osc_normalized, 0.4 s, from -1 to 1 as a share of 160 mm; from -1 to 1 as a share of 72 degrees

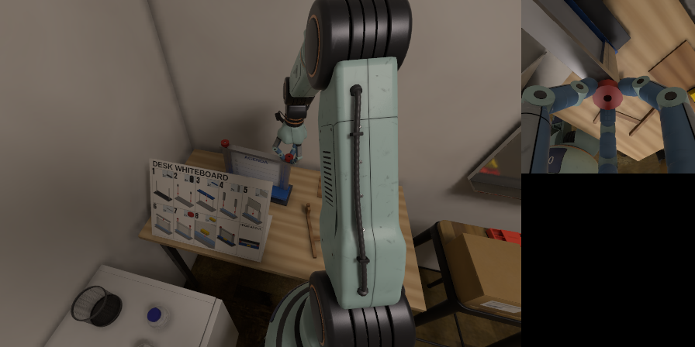R 400 -305 231, 0 0 -100, -68 -73 0, 26, tips 0 -21 146, 17 10 147, -18 10 146. Base. Camera 27 158 805, 50 -44 -75, -66 -75 0

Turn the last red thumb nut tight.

[-0.005, -0.002, -0.001, 0.002, 0.002, -0.685, 0.84, 0.000, 0.000, 0.000, 0.000, 0.000, 0.000, 0.000, -0.006, 0.000, 0.000, 0.000, 0.000]
